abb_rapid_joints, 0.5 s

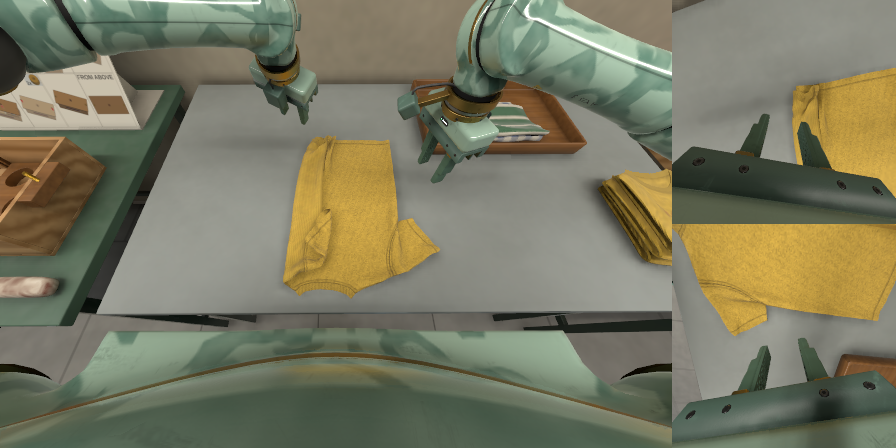R joints 91 44 -75 116 131 -125 5, 454 -181 941, 0 0 -100, 94 34 0, 40. L joints 111 22 -105 87 106 -85 64, 615 93 936, 34 1 -94, -44 -89 -17, 41. Torso joints 257. Base. Head 0 63. Camera 164 0 1271, 45 0 -89, 0 -100 0
T_ROB_R: MoveAbsJ [91.3,44.1,-75.2,115.6,130.7,-124.8,4.5], vmax, fine, tool0;
T_ROB_R: g_MoveTo 39.6;
T_ROB_L: MoveAbsJ [111.2,21.8,-104.8,86.6,105.6,-84.8,64.4], vmax, fine, tool0;
T_ROB_L: g_MoveTo 40.6;
Set_torso [256.6];
Set_base [0.0,0.0,0.0];
Set_head [0.0,62.9];

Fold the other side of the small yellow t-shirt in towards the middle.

T_ROB_R: MoveAbsJ [91.7,45.1,-75.4,114.3,130.7,-124.9,5.0], vmax, fine, tool0;
T_ROB_L: MoveAbsJ [111.0,23.1,-104.5,87.4,105.9,-84.7,62.3], vmax, fine, tool0;
Set_base [0.1,0.0,0.0];
